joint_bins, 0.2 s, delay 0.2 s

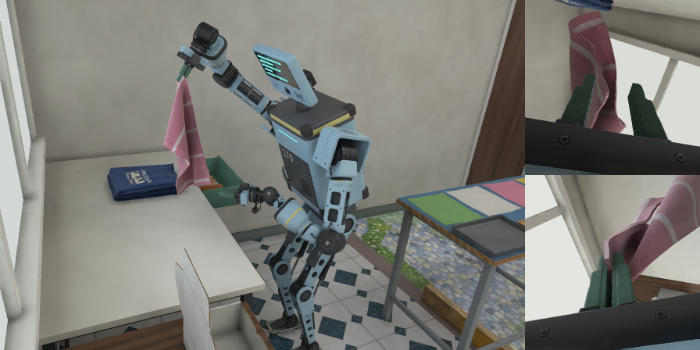R joints 147 26 -76 68 90 -105 -44, 554 -181 1418, 54 4 -84, -84 3 -54, 3. L joints 32 24 -55 128 -18 -36 40, 418 -32 967, 75 -65 -8, 66 75 0, 38. Torso joints 459. Base. Camera 1002 1477 1769, -41 -82 -40, -90 43 6

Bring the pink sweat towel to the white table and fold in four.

128 128 128 128 128 128 128 2 128 128 128 128 128 128 128 88 128 128 128 128
